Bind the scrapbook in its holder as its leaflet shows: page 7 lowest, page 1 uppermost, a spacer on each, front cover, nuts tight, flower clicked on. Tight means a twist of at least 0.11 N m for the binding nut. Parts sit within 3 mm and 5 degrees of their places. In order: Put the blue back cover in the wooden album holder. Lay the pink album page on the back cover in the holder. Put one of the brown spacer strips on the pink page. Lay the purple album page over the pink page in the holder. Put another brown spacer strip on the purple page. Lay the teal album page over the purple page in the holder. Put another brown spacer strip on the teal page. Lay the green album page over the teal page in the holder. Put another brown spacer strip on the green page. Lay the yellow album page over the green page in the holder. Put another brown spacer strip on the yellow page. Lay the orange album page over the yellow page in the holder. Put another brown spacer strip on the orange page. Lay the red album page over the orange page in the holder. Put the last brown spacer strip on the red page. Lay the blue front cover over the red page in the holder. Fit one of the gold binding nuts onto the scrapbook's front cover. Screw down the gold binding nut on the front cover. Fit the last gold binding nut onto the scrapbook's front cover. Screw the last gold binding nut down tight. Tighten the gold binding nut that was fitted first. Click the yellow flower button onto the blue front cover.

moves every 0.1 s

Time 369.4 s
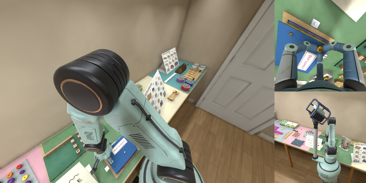C542 R454669292500600500421500561018t500483632i515508632m485507631e481524289

R500501501500444500500m497502500
R500501500500443500500
R500500500501442500500i501501500
R500500500501442499500t500499500m499501501
R500500500501443499500i501501500m499502501
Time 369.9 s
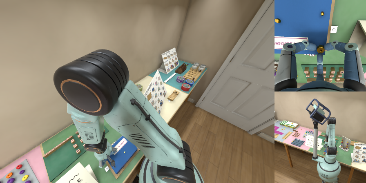C542 R454670292500600500405500468024t500480632i518509632m483509631e481524289

R500500500500444500500t500499501i500501501
R500500500500443500500i500501501m499501501
R500500500501443500500
R500500500501443500500
R500500500500443500500
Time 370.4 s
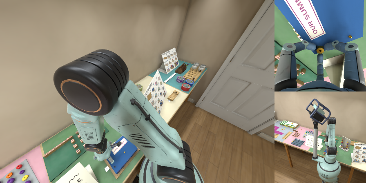C542 R454670292500600500482500402027t500478633i519511633m482510632e481524290

R500500500500443500500
R500500500501443500500
R500500500501443500500
R500500500501443500500
R500500500501443500500
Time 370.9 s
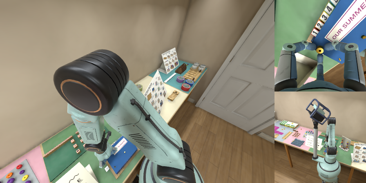C542 R454670292500600500583500445027t500478633i519511633m482510632e481524290

R500500500500447500500
R500500500500466500500
hold
hold
hold
R500500500500501500500t500505500i495497500m504498500
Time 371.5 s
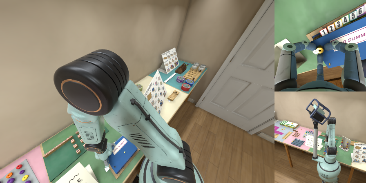C542 R454670292500600500598500483027t500478633i519511633m482510632e481524290

R500500500500502500500
R500500500500504500500t500505500i495497500m504498500
R500500500500510500500t500500499i499500499m501500499
R500500500500528500500t500501498i497499497m503498498
R500500500500546500500t500504497i495497496m505496496
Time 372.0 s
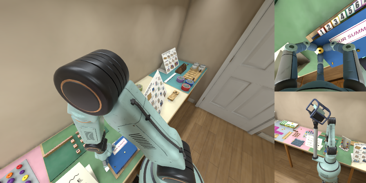C542 R454670292500600500593500462019t500482632i514508632m485509632e481524289

R500500500499555500500
R500500500499556500500t500504498i495497498m505496497
R499500501500557500500
R499500501500557500500
R500500500499557500500
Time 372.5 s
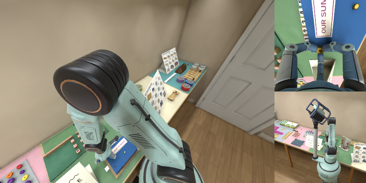C542 R454670292500600501513501401016t500484631i513508632m486509632e480524290

R500500501499556500500i495497497m505495496
R500500501500556500500
R500500501500557500500t500502499
R500501501499558500500
R500501501499556500500i494497496
